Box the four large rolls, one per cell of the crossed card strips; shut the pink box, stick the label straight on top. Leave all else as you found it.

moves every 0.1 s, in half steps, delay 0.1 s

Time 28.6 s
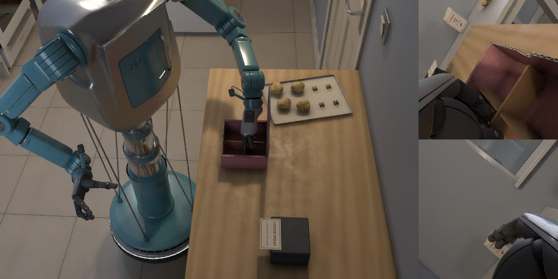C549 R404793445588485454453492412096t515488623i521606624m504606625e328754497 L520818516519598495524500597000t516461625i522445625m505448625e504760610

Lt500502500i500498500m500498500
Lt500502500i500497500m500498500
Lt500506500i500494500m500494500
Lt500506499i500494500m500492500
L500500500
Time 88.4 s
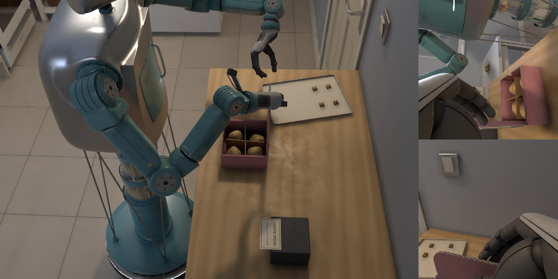C549 R533763513512574566599495487020t515529624i521564625m504565625e453769448 L535780566530578446577514563039t515480624i521426625m505427625e475744626

Ri500495500m500495500 Lt500499500i500501500m500501500
Rt500503500i500495500m500495500 Lt500496500i500502500
Rt500503500i500495500m500495500 Lt500499500i500499500
Ri500495500m500495500
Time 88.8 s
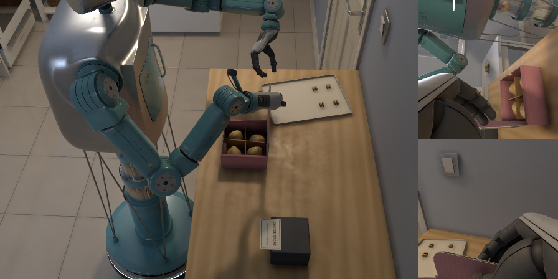C549 R533763513512574566599495487009t516534624i521558625m504558626e453769448 L535780566530578446577514563035t515478624i521429625m505428625e475744626

Rt500503501i500495500m500495500
Rt500503501i500495500m500495500
Rt499504500i500495500
Rt500504500m500499500
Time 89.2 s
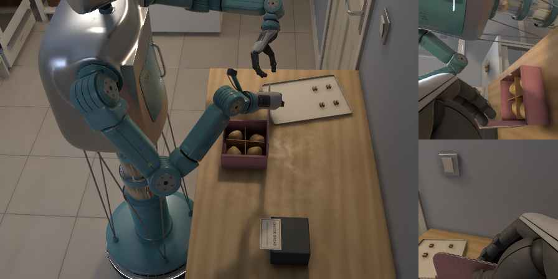C549 R533763513512574566599495487001t516536625i521553626m504553626e453769448 L535780566530578446577514563035t515478624i521428625m505428625e475744626

Rt500508497i499495498m500497498
Rt501515495i499491496m500495497
Rt502521491i499488494m500493496
Rt502520492
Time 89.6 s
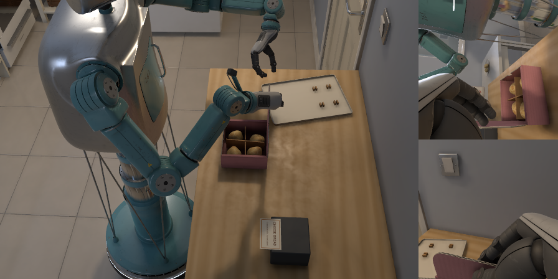C549 R533763513512574566599495487000t515538625i521551625m504552625e453769448 L535780566530578446577514563035t515478624i521428625m505428625e475744626

R496500501500500494500t502520492i499487494m501492496
R490500501498500486500
R483502502498500477500
R477502502497500470500
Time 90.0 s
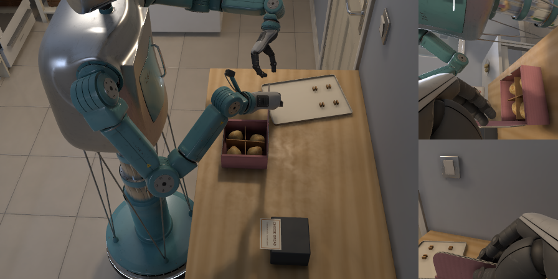C549 R532763513516574566599491487000t516539624i523551625m504551625e451770447 L535780566530578446577514563035t515478624i521428625m505428625e475744626

R474504501498500464500
R474506501496500463500
R476508503496500463500
R479510503496500463500
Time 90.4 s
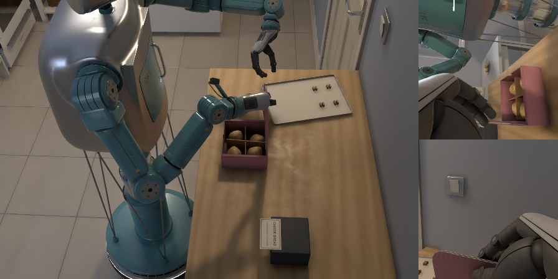C549 R527764513535568564592464487000t516539624i524551625m504551625e435776445 L535780566530578445577514563035t515478624i521428625m505428625e475744626

R479512503499500463500
R479514503496500463500
R480516502496500463500i496485493m500494497
R481518503496500463500
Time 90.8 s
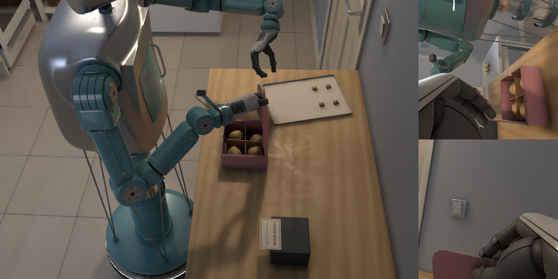C549 R523765514553558562579440488000t517539624i524553626m504550625e422778447 L535780566530578446577514563035t515478624i521428625m505428625e475744626

R483522502496500463500
R486526502496500463500
R489528502498500464500
R489532502496502466500t499517493i497482492
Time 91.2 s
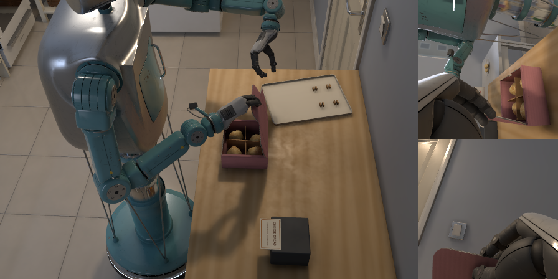C549 R520766514565544562562423489000t518540624i523554626m504551625e413779451 L535780566530578446577514563035t515478624i521428625m505428625e475744626

R491534502495502464500
R493536501495502464500
R496538501496500466500t499515494m501491496
R499540501495500467500
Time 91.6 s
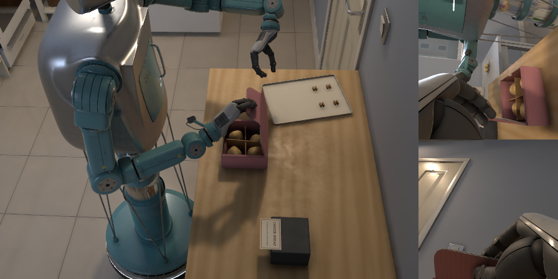C549 R517769514575526561539408491000t517541623i520554626m503553626e407780459 L535780566531578446577514563035t515478624i521428625m505428625e475744626

R503540500495500467500
R504542499498502467500e534504532
R507540499497502473500t502518493i500486494m501489494e538502528
R510534499497500481500e536500516
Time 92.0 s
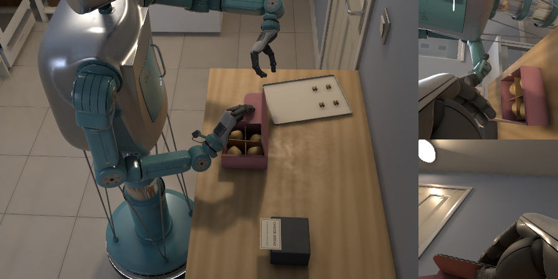C549 R516776515580504560510401493000t514539624i520551625m503555627e413781467 L535780566530578446577514563035t515478624i521428625m505428625e476744626

R509526498499500490500
R509520498
hold
R506514498498500507500
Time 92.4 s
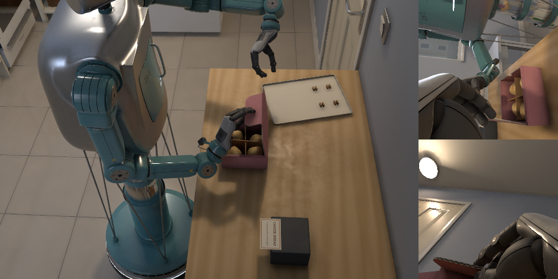C549 R516778515580496560500400494000t513539624i523549625m503557627e417781469 L535780566531578446577514563035t515478624i521428625m505428625e475744626

Rt505519493i497489495m502486494
hold
R507512496500500508500t504514495i498491496m502489495
R511500498501500516500t501505499i500497499m500496499e491500484
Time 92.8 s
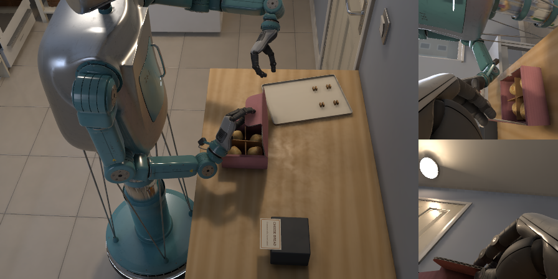C549 R517778515580497560501400494000t513539624i522550625m503557627e417781468 L535780566530578446577514563035t515478624i521428625m505428625e475744626

R514488498501500526500t499499500i501500500m499500500e482500471
R516476497502500536500t499499500i500501500m499502500
R514470498503500540500t500498500i500502500
R513468499502500541500t500498499i500502499m500503499
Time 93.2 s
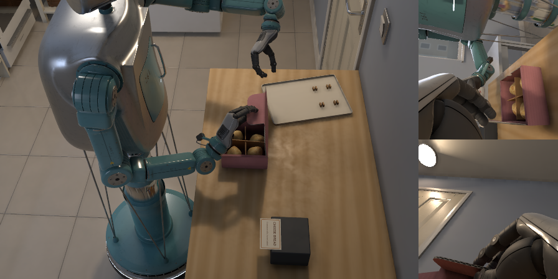C549 R519775514579508560515401493002t513537625i523552625m503558627e413781464 L535780566530578446577514563035t515478624i521428625m505428625e476744626

R507470496503500540500t500494499i500507499m500505499
R485466484503500530500t501490500i501515500m501509499
R463464471499498517500t502485500i499522499m501513499
R468474473489490502500t502489500i498515500
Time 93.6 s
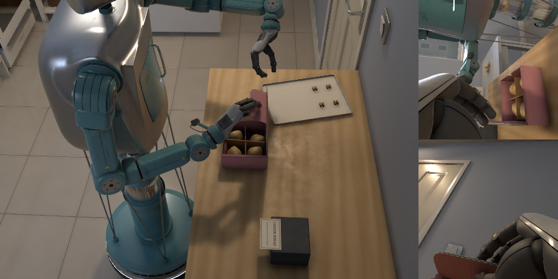C549 R518768512574529561542410492018t513530624i524562625m503565626e407779453 L536780566530578445577514563035t515478624i521428625m505428625e476744626

R484486482479482492500i498507500
R495494486475478484500i498500501m501501500
R494496484474476483500
R491496478471476483500
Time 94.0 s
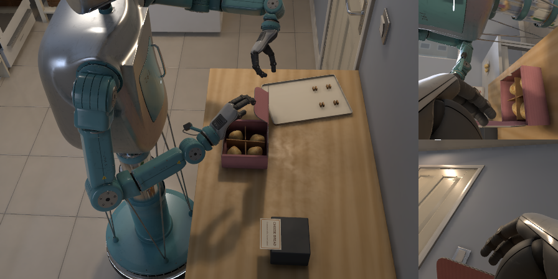C549 R514765509569534565538408507036t515522624i522573625m504573625e411776439 L535780566530578446577514563035t515478624i521428625m505428625e475744626

R491496468471476483500
R493502450474476483500
R495506435474476483500
R500512431474476483500
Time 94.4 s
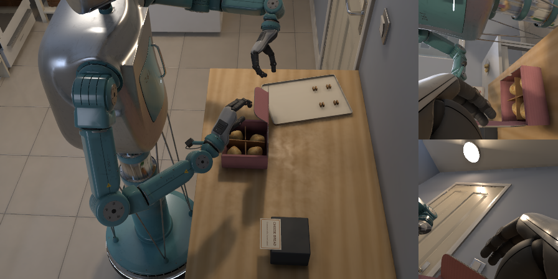C549 R512765500561539569521408534036t515521624i521573625m504572625e421763417 L535780566530578446577514563035t515478624i521428625m505428625e475744626

R507516435473476484500
R512520444473476484500
R514520450473476484500
R517522456473478484500
